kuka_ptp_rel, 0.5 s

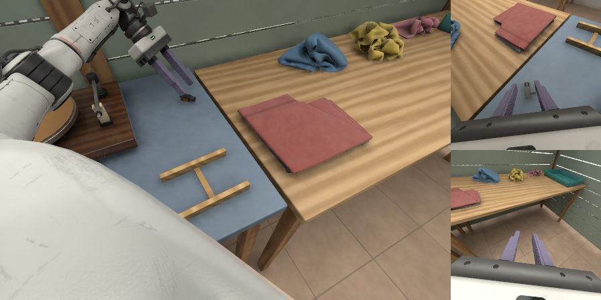R joints 56 100 -55 94 -52 45 -40, 514 -511 171, 75 31 -58, 38 -92 0, 34. L joints 63 59 -39 47 -80 99 -87, 527 473 54, 19 -59 -79, -95 -31 0, 48. Torso joints 277. Base. Head 35 50. Camera 133 44 422, 53 37 -77, 57 -82 0

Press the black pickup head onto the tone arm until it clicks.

L: PTP_REL {A1 -3.53, A2 -0.79, A3 -0.12, A4 0.40, A5 0.71, A6 -2.75, A7 -1.93}
